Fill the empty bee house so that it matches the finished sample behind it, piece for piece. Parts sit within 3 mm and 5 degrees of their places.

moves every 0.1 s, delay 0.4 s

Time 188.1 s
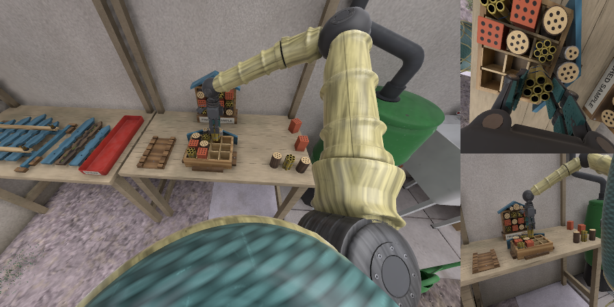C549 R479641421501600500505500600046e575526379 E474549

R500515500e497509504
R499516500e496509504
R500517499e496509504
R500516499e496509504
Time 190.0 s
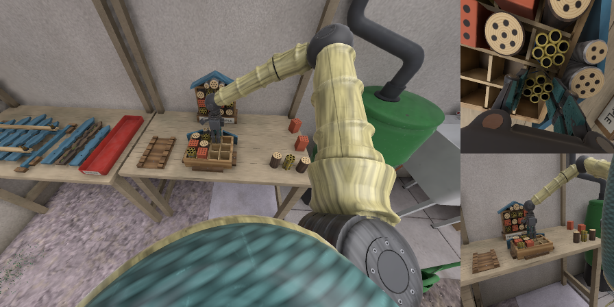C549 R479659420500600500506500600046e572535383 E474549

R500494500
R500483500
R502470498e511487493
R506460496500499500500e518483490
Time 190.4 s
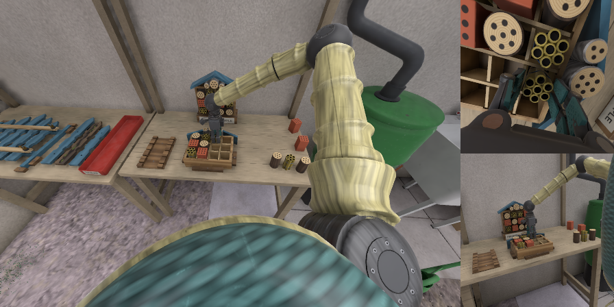C549 R479659420501600500506500600055e571534383 E474549

R518465492500497500510e527484487
R534479486500495500500e539490485
R547494480499493500500e549498483
R550500479499492500500e551503482
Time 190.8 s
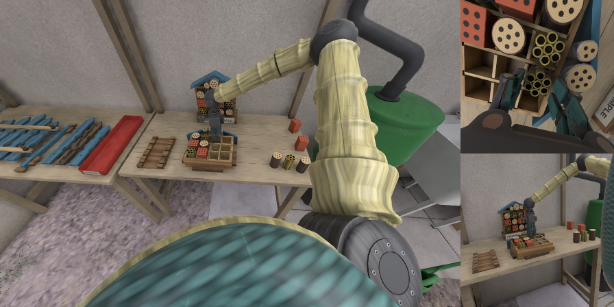C549 R480653420501600500506500600055e574531381 E474549

R550503479500492499500e551506480
R549503479500493499500e551508478
R549502478499493499500e552510475
R550502478499492499500e553512472
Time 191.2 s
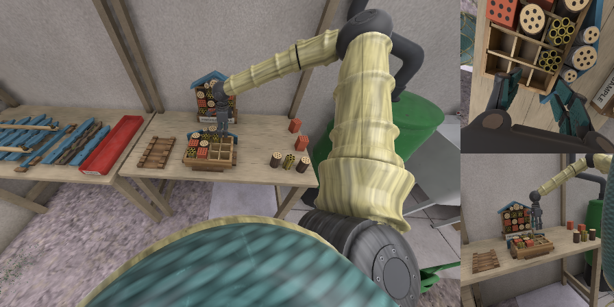C549 R495643414500600500498500600065e595527373 E474549

R550502479500492500500e551518470
R550502479500492499500e554523466
R549503479499492499500e553529464
R548503480499493499500e552536461
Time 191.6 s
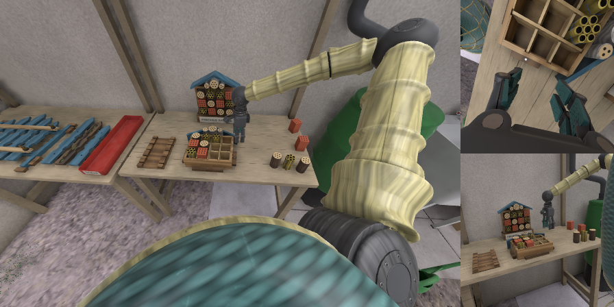C549 R514644406500600500488500599065e613530366 E474549

R545503481500493499500e549542459
R539504483500494499500e541547462
R533504486499495499500e534551465
R530505487499495499500e529559465
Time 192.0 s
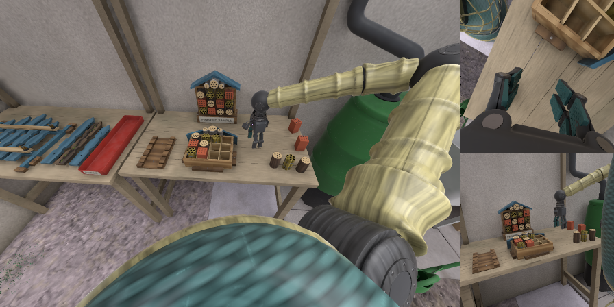C549 R538645396500600500475500597065e642545347 E474549

R529508487500496499500e524566465
R527510488500497499500e517558467
R519511492e509536478
R510509496500499498500
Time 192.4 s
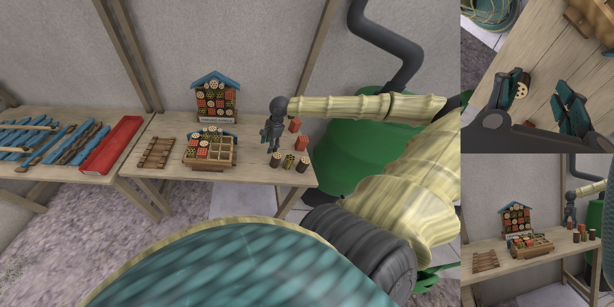C549 R554646390500600500466500594065e658568330 E474549

hold
hold
hold
hold
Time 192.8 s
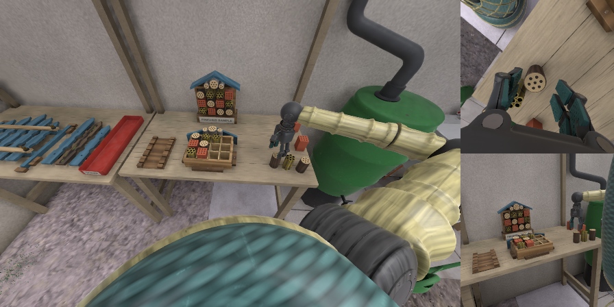C549 R562650386499600500463500593065e663586320 E474549

hold
hold
hold
hold
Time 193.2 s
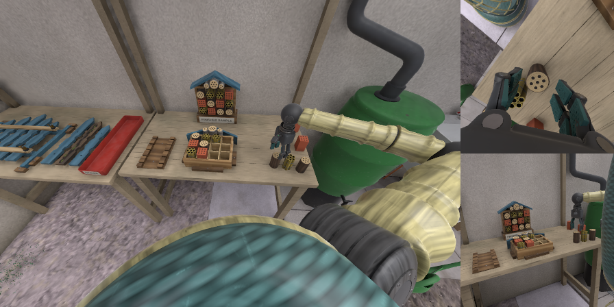C549 R563651385501600500462500593065e663586320 E474549

hold
hold
R500505500
R500510501500499500500
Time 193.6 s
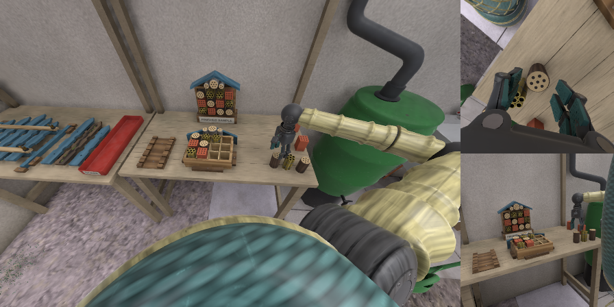C549 R564651385501600500462500593065e663586320 E474549

R500517501
R499520500
R500518499
R500511500
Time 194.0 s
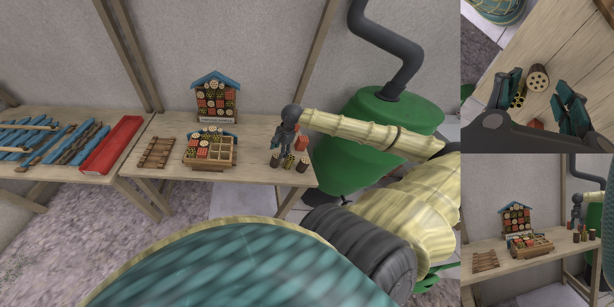C549 R564653385501600500462500593065e663586320 E474549

hold
R499501499
R499500499500500500477
hold
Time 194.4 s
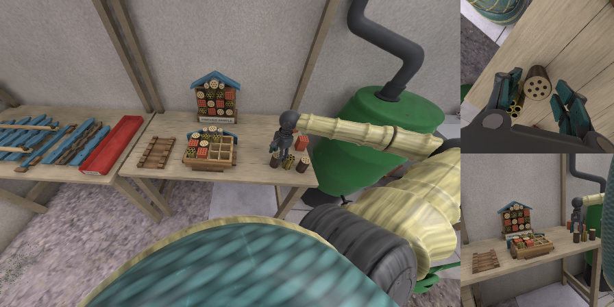C549 R564660386501600500462500592065e663584321 E474549

hold
hold
hold
hold
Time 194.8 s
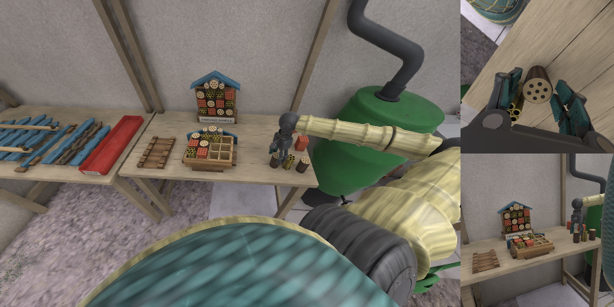C549 R564661386501600500461500592059e663583322 E474549

R496489500500500500490
R491479500500501500500
R478472501500503500500
R466471502500505500500
R458475502500506500500e472439541
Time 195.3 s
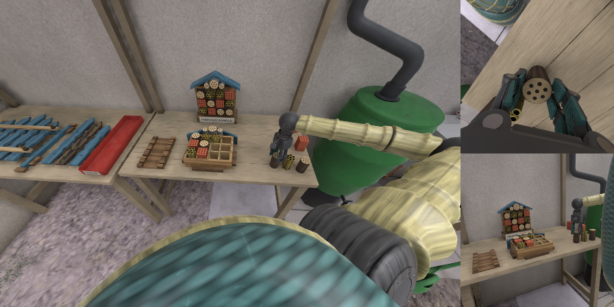C549 R563660386501600500462500592050e663583322 E474549

R454482502500506500500e467446541
R451485502500507501500e460448541
R449487502500507501500e455451540
R447490503500508501500e451457539
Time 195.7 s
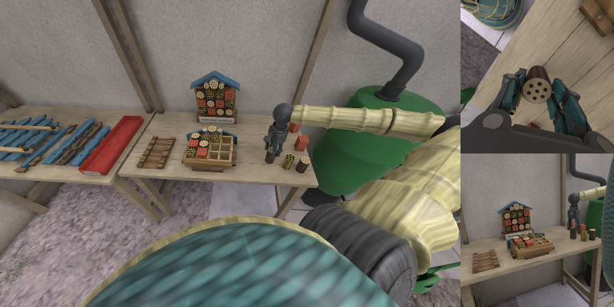C549 R553650386501600500467500594050e658570330 E474549

R446492504500508501500e447463538
R446492503500508501500e447469534
R446491502500508501500e448474530
R445491502500508501500e445478528
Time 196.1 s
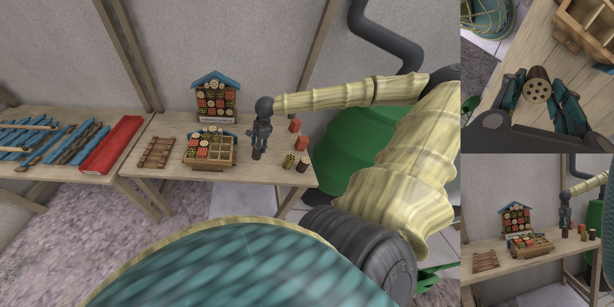C549 R530643387501600500478500598050e635542352 E474549

R446492503500508501500e447481524
R446493503500508501500e447485522
R446494503500508501500e447487520
R451497502501508500500e448484515
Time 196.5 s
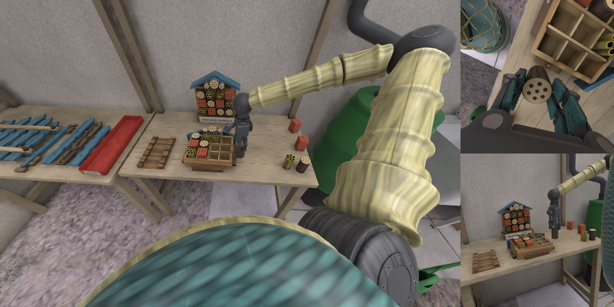C549 R510641388501600500488500599050e618532363 E474549

R459501502501506500500e454487511
R471504502500504501500e468494508
R483506501e482500506
R493506501e492502503
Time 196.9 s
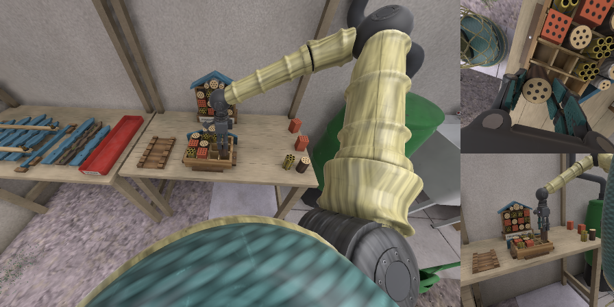C549 R485638389501600500502500600050e589523374 E474549

R498503500e498502501
hold
hold
hold
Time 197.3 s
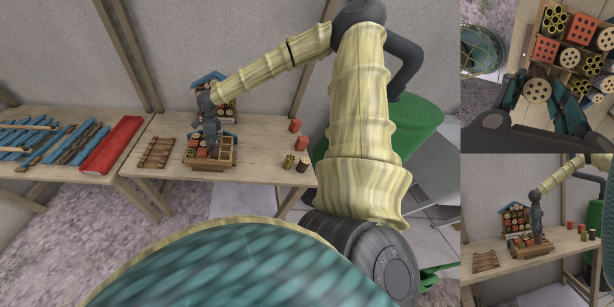C549 R477641390501600499505501600050e579521376 E474549

hold
hold
hold
hold
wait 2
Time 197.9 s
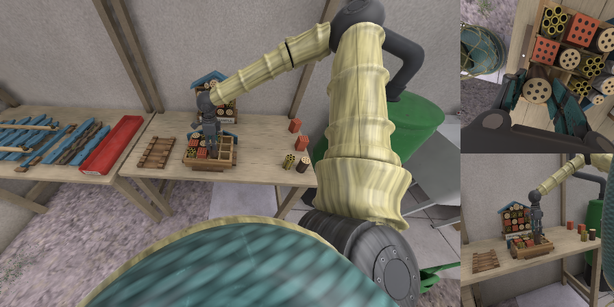C549 R477641390501600500505500600050e579522376 E474549

R499502500
R499504499501500500500
R499508499
R499510499
R500514500
R500516500e495509505
R500517499e495509505
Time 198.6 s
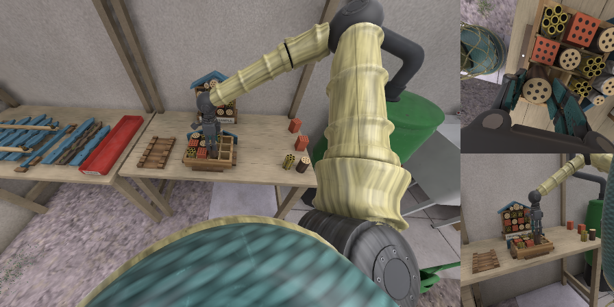C549 R477642390501600500505500600050e578522377 E474549

R500516499e495510505
R500516499
R500516500
R500513500
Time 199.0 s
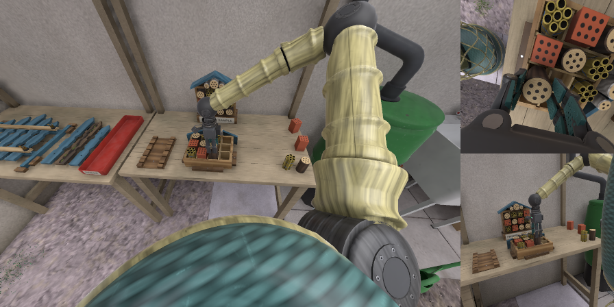C549 R477648390501600500505500600050e576524378 E474549

R499510500
R499506500
R500504499
R500502499
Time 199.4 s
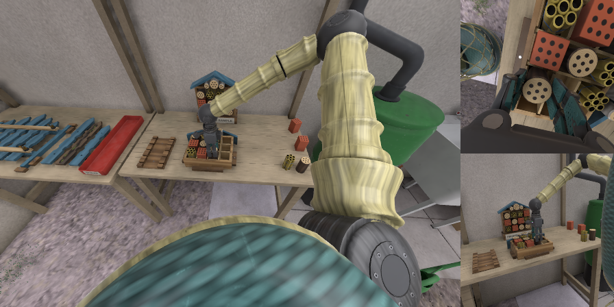C549 R477655390501600500505500600050e574528380 E474549

hold
hold
R500500500
hold
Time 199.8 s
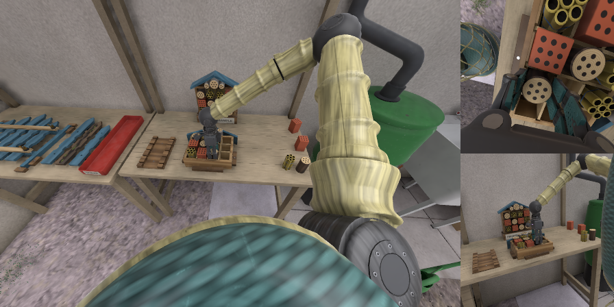C549 R477659390501600500505500600050e572529381 E474549

hold
R500500500500500499510
R500500500500500499509
hold
hold
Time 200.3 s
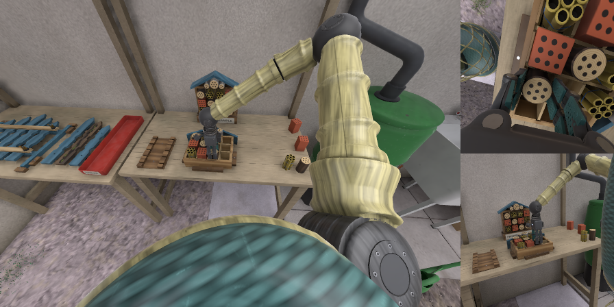C549 R477659390500600500505500600050e572529381 E474549

R500493499
R499482499e508494496
R505471501500500500507
R517465503
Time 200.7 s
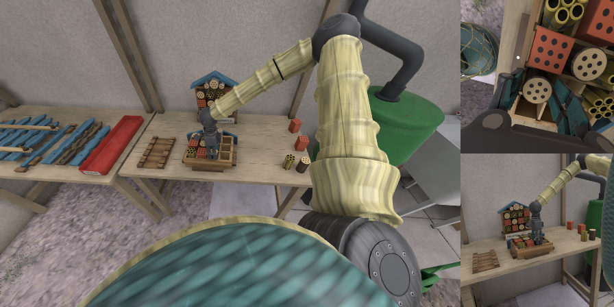C549 R477659390501600500505500600059e572529381 E474549

R531468505e541489484
R545482508e550500483
R553495510e554507482
R555501511e554512481
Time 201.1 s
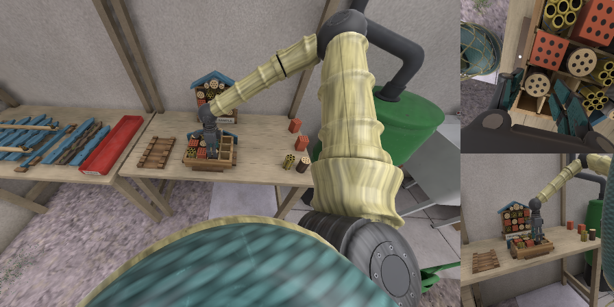C549 R478652390501600500505500600064e576526379 E474549

R555501511
R555501510500501499500
R555501510e550518475
R555501511
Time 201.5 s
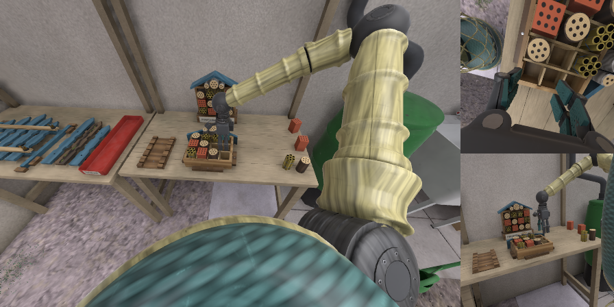C549 R495643393501600500505500600066e596525372 E474549

R556502511
R556501511e548526468
R555501510500501500500e545531467
R555501510e542535466
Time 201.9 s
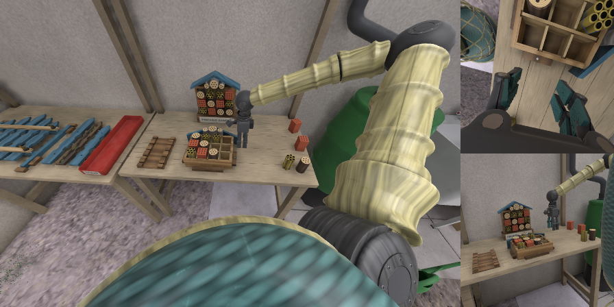C549 R518644398501600500506500600066e619531362 E474549

R555501511e540541465
R556501511e537548464
R556501511e533557464
R556502510e527563464
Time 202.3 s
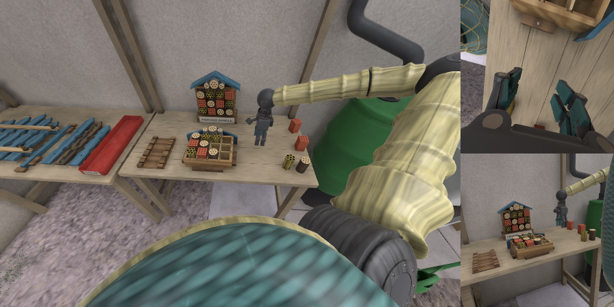C549 R542644403500600500507500600066e640543348 E474549

R556502510500501498500e521564465
R556501511e514555470
R555501511e510542473
R556501510501501499500e507534475
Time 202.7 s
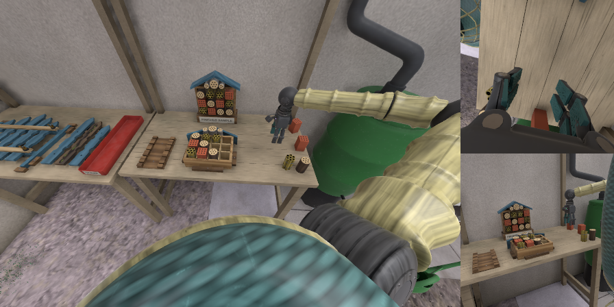C549 R565645408499600500507500600066e657565332 E474549

R555501510e505529478
R555502510e503525482
R549504509
R542507507500501498500
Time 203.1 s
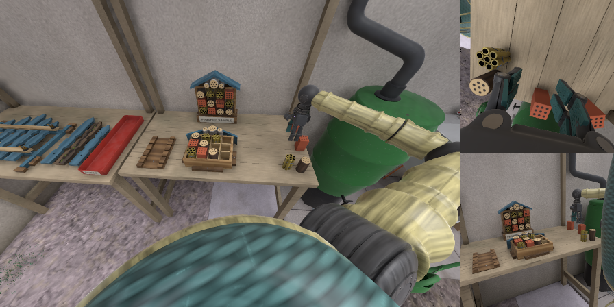C549 R589645413499600500507501600066e663589318 E474549

R530508505
R517508503
R506505500
hold
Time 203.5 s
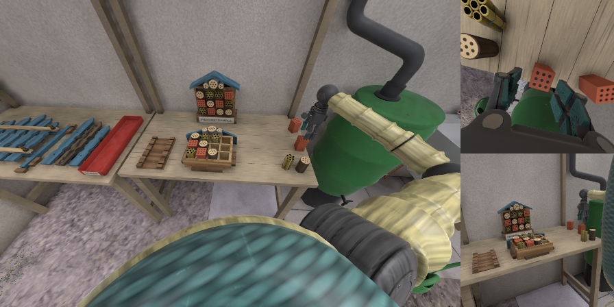C549 R613648417499600500508500600066e664601308 E474549

R496498498
hold
hold
hold
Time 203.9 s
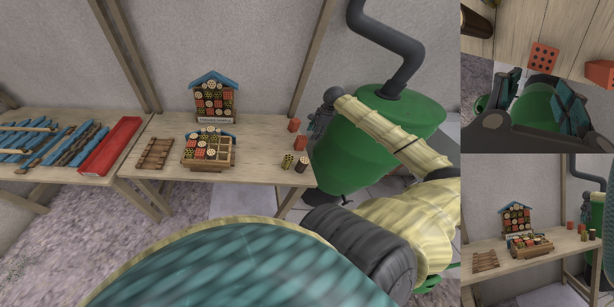C549 R617652417500600500509500600066e661602305 E474549

hold
hold
hold
hold
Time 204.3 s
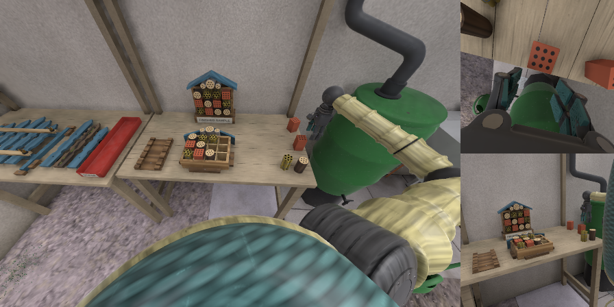C549 R615652416500600500509500600066e659602304 E474549

hold
hold
hold
R499502500
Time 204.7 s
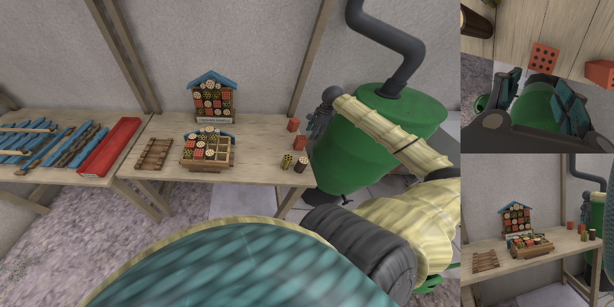C549 R614651416501600500509500600066e659602304 E474549

hold
hold
hold
hold
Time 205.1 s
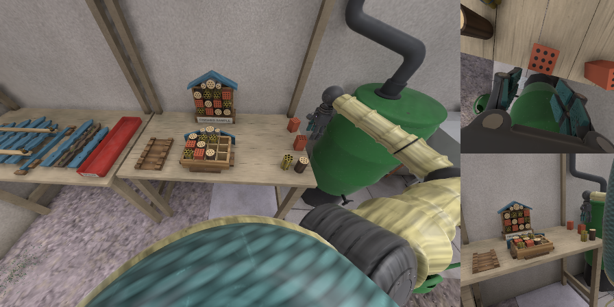C549 R615651416501600500509500600066e660602305 E474549

hold
hold
R499506499500499500500e499505499
R498512498
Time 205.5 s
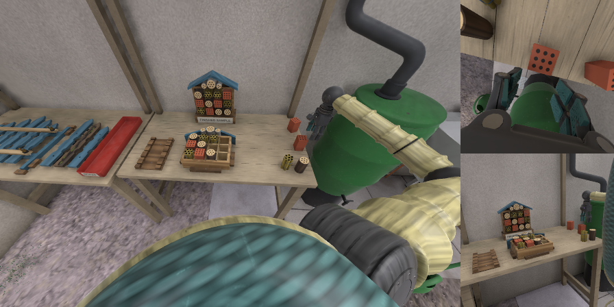C549 R616651417501600500509500600066e661601305 E474549

R498519498
R499522499
R500519499
R499512500
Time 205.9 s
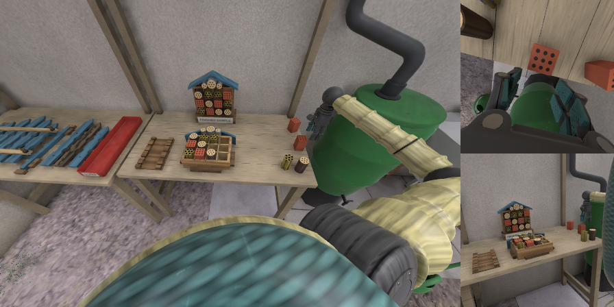C549 R617653417501600500508500600066e661603305 E474549

R499506500
hold
hold
R498499499500500500477
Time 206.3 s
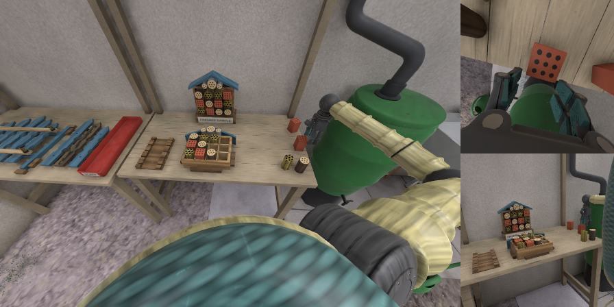C549 R617660417501600500508500600066e662603305 E474549

Re499504500
hold
R499500499
hold
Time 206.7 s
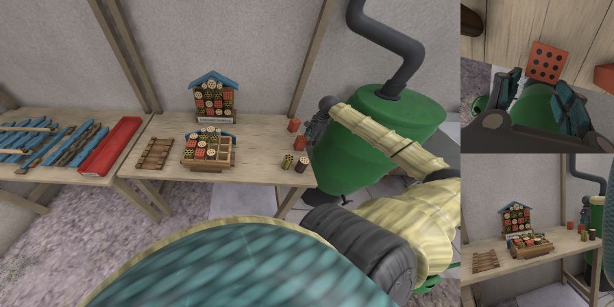C549 R617662417501600500508500600066e662603305 E474549

hold
hold
hold
R498500498
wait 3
R488497498
